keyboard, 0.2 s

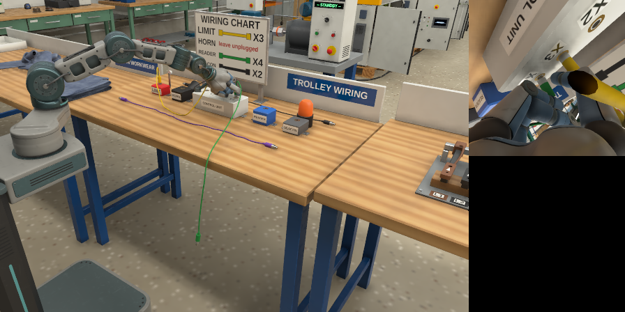R 1 515 1597, 59 61 54, 41 -79 45, 0, tips 0 22 128, 22 0 157, 0 -18 95, -22 0 157. Base. Camera 1468, 0 46 89, 100 0 0

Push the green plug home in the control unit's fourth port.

> d1 r10 s1 i3 e1 l1
